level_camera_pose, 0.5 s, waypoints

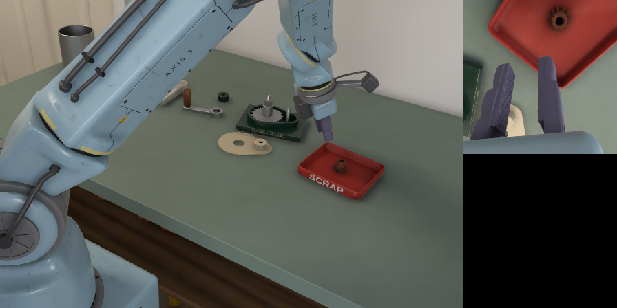R 206 447 759, 34 94 9, 24 0 -97, 24. Base. Camera 527, 3 55 83, 100 -6 0
R551612440534594509524500403024 B500500500

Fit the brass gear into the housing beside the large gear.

R510612467526594519558501418024
